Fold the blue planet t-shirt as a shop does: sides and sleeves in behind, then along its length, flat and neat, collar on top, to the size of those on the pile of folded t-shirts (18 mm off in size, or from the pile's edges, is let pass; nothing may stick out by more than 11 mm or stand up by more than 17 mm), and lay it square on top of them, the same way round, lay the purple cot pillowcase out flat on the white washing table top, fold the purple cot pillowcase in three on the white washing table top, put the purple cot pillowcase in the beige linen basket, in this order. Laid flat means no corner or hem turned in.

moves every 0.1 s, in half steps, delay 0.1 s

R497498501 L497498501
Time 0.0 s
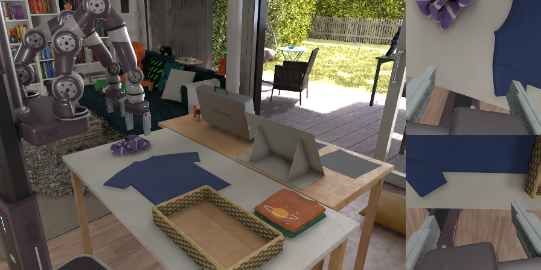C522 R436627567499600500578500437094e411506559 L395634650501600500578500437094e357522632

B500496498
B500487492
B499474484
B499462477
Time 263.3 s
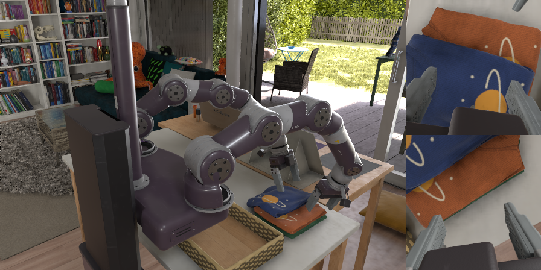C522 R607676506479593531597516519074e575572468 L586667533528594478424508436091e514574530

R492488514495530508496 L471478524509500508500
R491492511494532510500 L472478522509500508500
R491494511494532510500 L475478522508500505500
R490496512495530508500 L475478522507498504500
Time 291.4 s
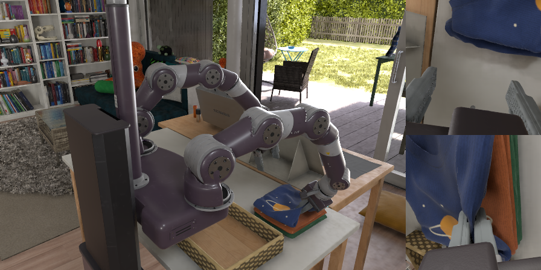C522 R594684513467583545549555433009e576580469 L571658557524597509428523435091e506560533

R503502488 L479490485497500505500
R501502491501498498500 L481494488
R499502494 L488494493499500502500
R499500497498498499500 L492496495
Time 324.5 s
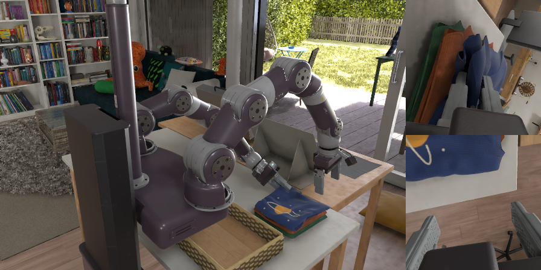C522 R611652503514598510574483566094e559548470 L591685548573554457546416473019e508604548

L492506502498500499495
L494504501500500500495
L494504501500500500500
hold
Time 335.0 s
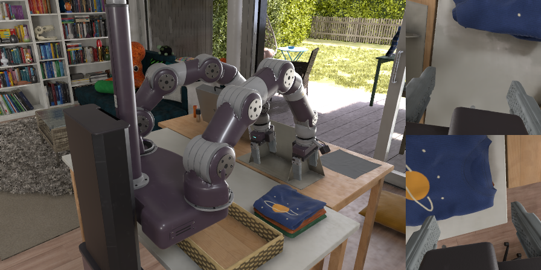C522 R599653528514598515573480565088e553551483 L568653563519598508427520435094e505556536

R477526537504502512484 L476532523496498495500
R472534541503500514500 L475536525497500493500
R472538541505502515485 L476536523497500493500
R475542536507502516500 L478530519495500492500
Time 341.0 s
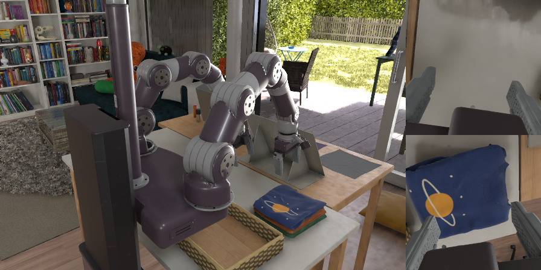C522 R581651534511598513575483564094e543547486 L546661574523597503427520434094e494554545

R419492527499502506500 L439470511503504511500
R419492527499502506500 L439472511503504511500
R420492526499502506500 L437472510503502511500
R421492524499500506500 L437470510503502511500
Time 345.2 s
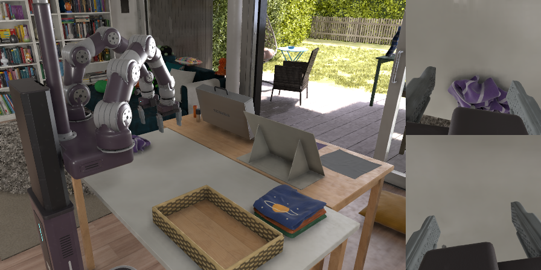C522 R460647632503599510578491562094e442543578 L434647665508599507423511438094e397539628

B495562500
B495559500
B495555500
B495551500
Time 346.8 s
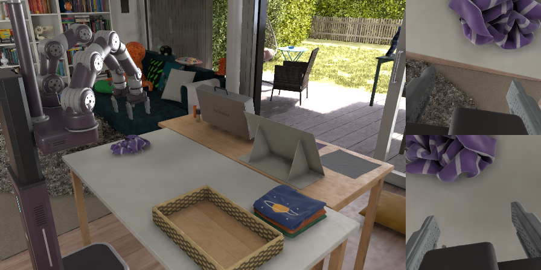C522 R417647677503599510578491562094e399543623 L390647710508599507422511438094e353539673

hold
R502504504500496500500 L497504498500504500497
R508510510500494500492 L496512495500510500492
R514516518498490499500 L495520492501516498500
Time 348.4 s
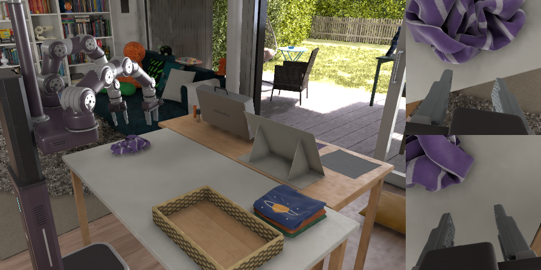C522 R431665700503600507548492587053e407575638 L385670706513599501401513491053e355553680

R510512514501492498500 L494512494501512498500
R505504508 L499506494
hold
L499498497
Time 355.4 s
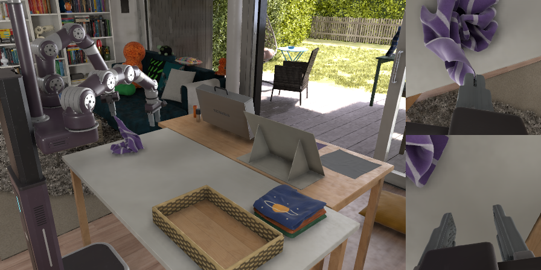C522 R433668703504600508543491590050e408583640 L377652698511599499401511488002e346538669

hold
hold
hold
L499500497
R494498494500498500500 L496504502500496500500
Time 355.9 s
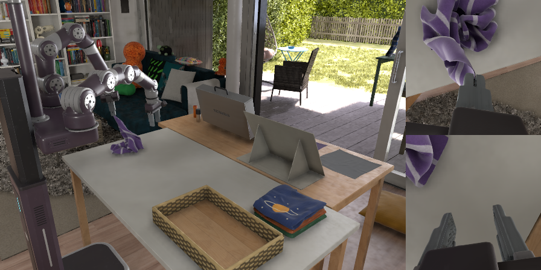C522 R433668704504600508543491590050e408582640 L377652698511599499401511488002e345538669

R488500490500498500497 L490508508500494500500
R478500486499498502500 L484514514500490500500
R472500485497496501500 L478518519498486499500
R468502483 L475522525498484499500
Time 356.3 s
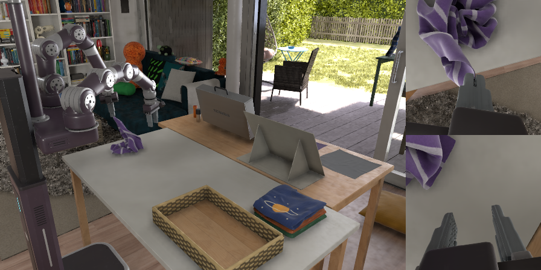C522 R430669702503600507541492591047e407580640 L374655701511599499402511482002e345539671

R466502479499496502497 L474524526499484497500
R464502478499496502500 L474526526501484498500
R464502478497496501500 L474526526500482500500
R468502480497496501500 L475522525498482499500
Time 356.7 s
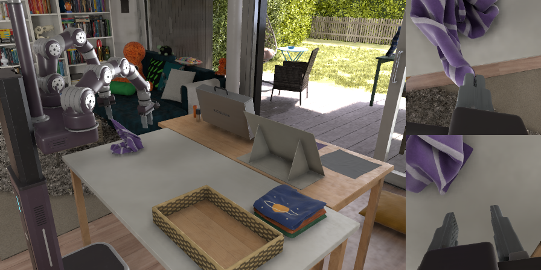C522 R422670698503600507539493592044e404574639 L368661707513599498405512470002e343544677

R470502484497496501500 L477520521499486497500
R476500485 L483516515501490498500
R484500488499498502497 L489510510500492500500
R493498493 L493504503
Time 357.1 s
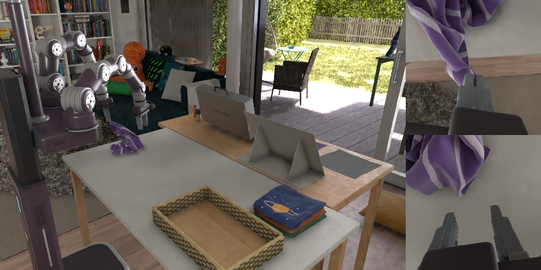C522 R416671695503600505536494593041e400571639 L364666713514599498409512460002e341549683

R498498496 L498498499502498501500
hold
hold
L499498497
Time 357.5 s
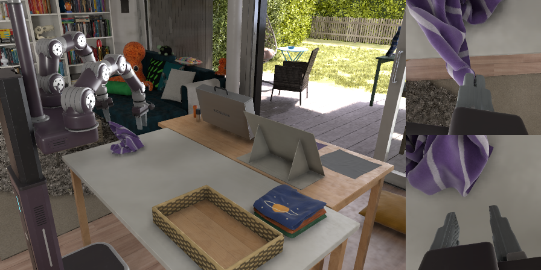C522 R416671695502600505536495593041e400571639 L364666713514599499409512460002e341549683

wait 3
L495498492 B503500500
L490498489 B506500500
L489498488 B508500500
L485500486 B510500500
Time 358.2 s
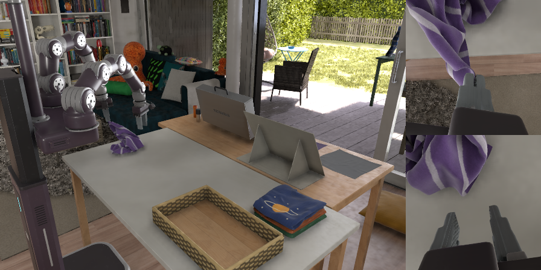C522 R417670695502600505536494593041e401571640 L364666713514599499409513460002e342548683

L482498484 B512500500
L478498482 B513500500
L478498479 B514500500
L478498479 B515500499
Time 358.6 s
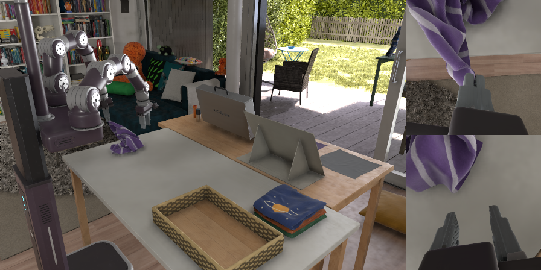C522 R421671698502600505536495593041e405571643 L364666713514599499409513460002e343547685

L478498479 B514500499
L479498480 B513500500
L481498481 B512500500
L485496486 B510500500
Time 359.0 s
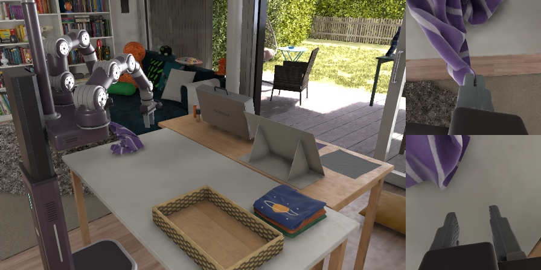C522 R426671702502600505536495593041e410571647 L364666713514599499409512460002e345546686

L489498488 B508500500
L492498490 B505500500
L494498494
hold
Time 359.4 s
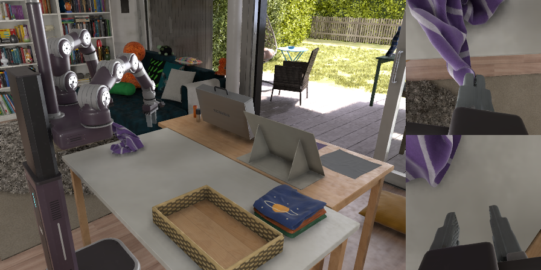C522 R429671705502600505536495593041e412571649 L364666713514599499409512460002e346546687

hold
hold
hold
hold
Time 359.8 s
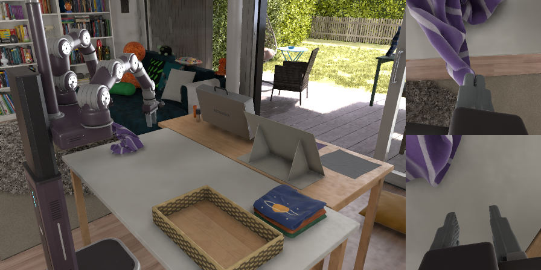C522 R428671704502600505536495593041e412571649 L364666713514599499409512460002e346546687

hold
hold
R492504497
R486512500
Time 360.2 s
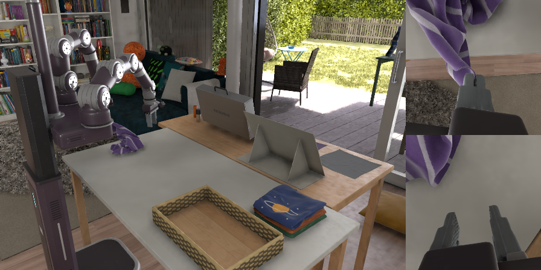C522 R428671704502600505536495593041e413571649 L364666713514599499409512460002e346546687

R478522505497500501500
R472528506
R465532507499500502500
R461534506499500502500
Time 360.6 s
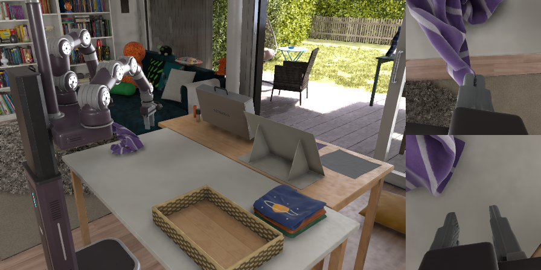C522 R424676706502600503536496593041e410575651 L364666713514599499409512460002e346546687

R462536507497500501500
R462536507497500501500
R464534508499500502500
R468530506499500502500
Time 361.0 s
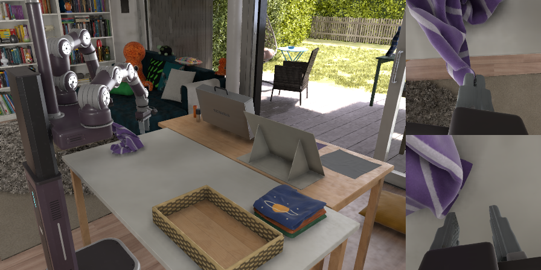C522 R416684708501600501536499593041e406584653 L364666713514599499409512460002e346546687

R476522504
R482514503
R491506499
hold
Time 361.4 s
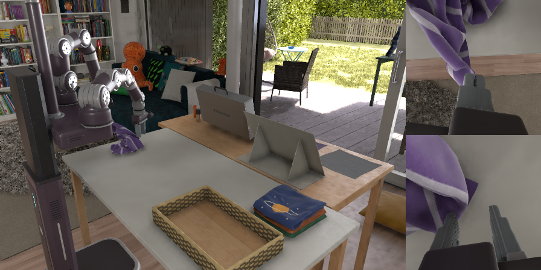C522 R410689710501600500536500593041e402590655 L364666713514599499409512460002e346546687

hold
R500498500 L500492496
R502496501499500502500 L503484492
R502494501 L503476488
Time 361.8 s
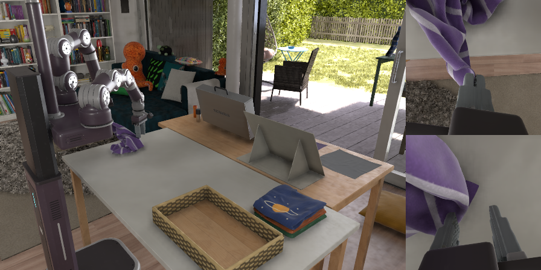C522 R410690710500600500536500593041e403591655 L364665713514599499409512460002e346545686

R502494501 L502470485499500497500
R502496504 L502464485
R502496504 L503460483
R504494505 L504460482499500497500
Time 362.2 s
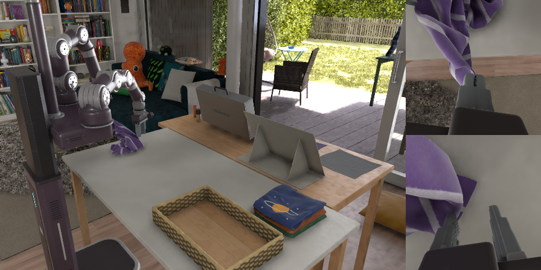C522 R410689711500600500536500593041e403592655 L365659710515599499409514460002e345541682

R504492505 L506462483
R503494502 L505464484
R503496502 L504468486498498499500
R502496501 L503474488
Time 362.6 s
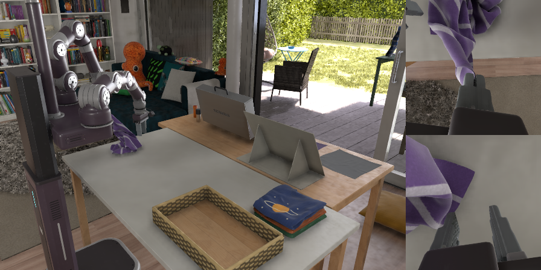C522 R411688712500600500536501593041e403593655 L366651707516599500410515460002e343535675

R502496501 L501482491
R500496500 L500490493
L500496496501500498500
hold
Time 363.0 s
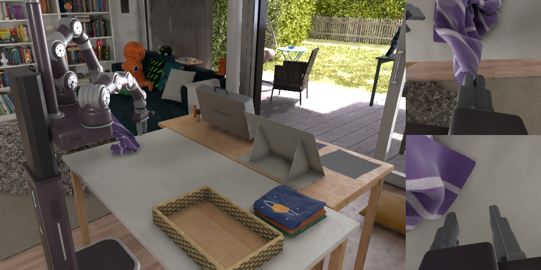C522 R412688713500600500536500593041e403594655 L366647705517599499410515459002e342532672

L499498497500500500500
hold
L501498498
hold
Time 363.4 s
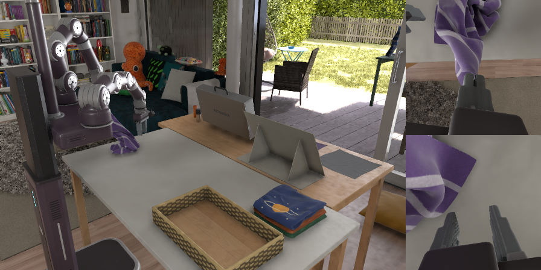C522 R411688713500600500536500593041e403594655 L366647705517599499410515460002e342532672

R498498499
R492498502503498499500
R484500507506496499500
R476502511507496497500
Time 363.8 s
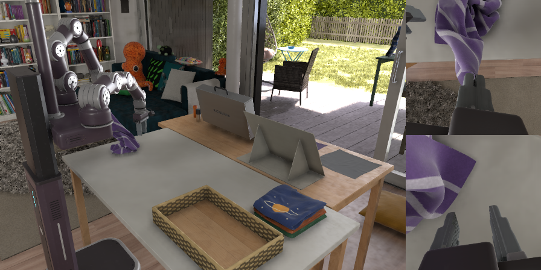C522 R411688714500600500536500593041e403594655 L366647705517599499410515460002e342532672

R470504514507494497497
R468510518508492498500
R469514516509492496500
R473516514511492497500
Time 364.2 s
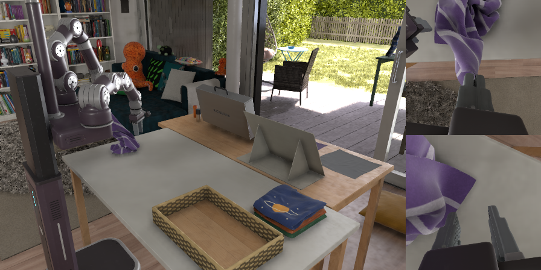C522 R405689717502600505531494595038e399595655 L366647705517599499410515459002e342532672

R478518510511492497500
R484520507508494498500
R489522503506496499500
R493526500
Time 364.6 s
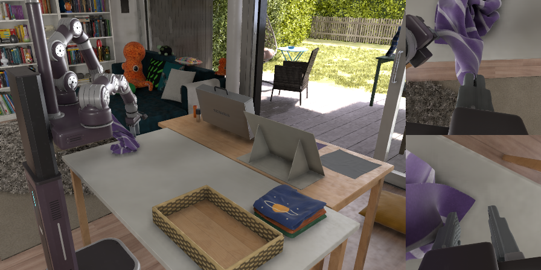C522 R400694720503599512526487596038e395598655 L366647705517599499410515460002e342532672

R496528500
R497522498
R499514497
R499508497
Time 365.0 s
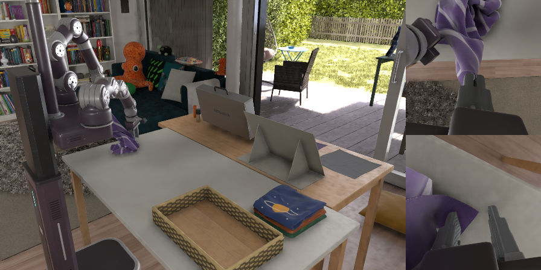C522 R398700720503599513525487596038e395605655 L366647705517599499410515459002e342532672

hold
hold
hold
R500502493497500501500
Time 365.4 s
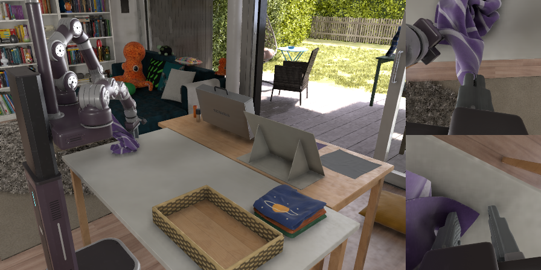C522 R398701720503599513525486596038e395606655 L366647705517599499410515460002e342532672

R499502487
R498502480494500501500
R500504474491500504500
R499504471488500504500
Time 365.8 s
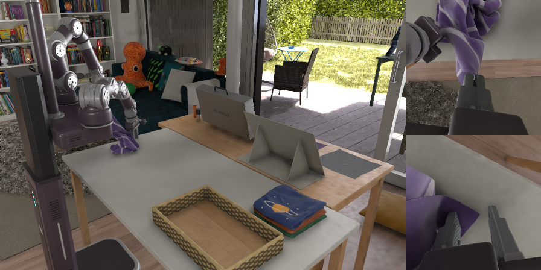C522 R398701718503599510525490596038e395605655 L366647705517599499410515459002e342532672

R499504468488500504500
R500504469489500503500
R499502471489500503500
R499502476492500502500
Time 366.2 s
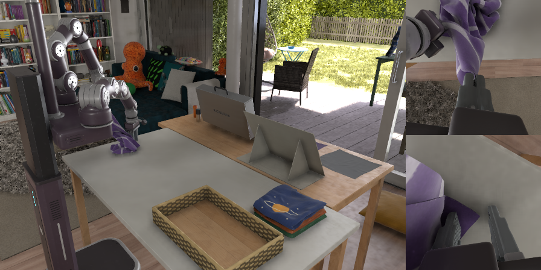C522 R398702712500600500525500597038e396604655 L366647705517599499410515460002e342532672

R500502481494500501500
hold
hold
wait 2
R498502492497500501492
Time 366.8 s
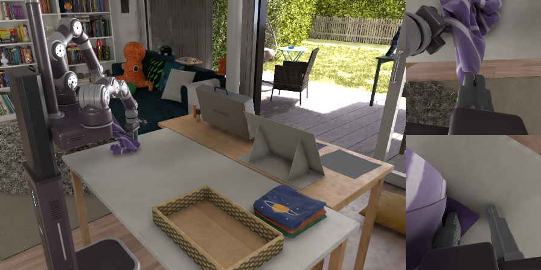C522 R398702710499600498525502597038e396604655 L366647705517599499410515460002e342532672

R499502487494500501484
R497502486494500501500
R496502488494500501492
R496502488494500501500
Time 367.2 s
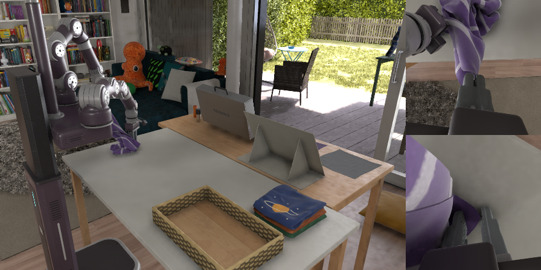C522 R398702709498600495525505597022e396605655 L366647705517599499410515460002e342532672

R497502486492500502493
R498502485494500501493e501502503
R497502486497500501495
R497500486
